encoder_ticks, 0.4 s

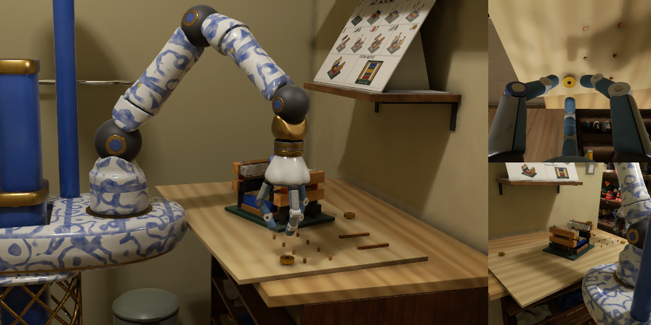R joints 9 31 -46 104 27 57 -36, 380 -311 89, 0 1 -100, 86 -50 -1, 37, tips 0 -27 147, 23 13 147, -22 14 146. Torso joints 519. Base. Camera -7 -1385 445, 26 95 -20, 97 -26 3
2154,2404,1527,3231,2352,2692,1637,37,0,-27,147,23,13,147,-22,14,146,519,0,0,2048

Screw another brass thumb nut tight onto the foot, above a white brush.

2234,2449,1594,3230,2370,2637,1472,37,0,-27,147,23,13,147,-23,14,146,519,0,0,2048
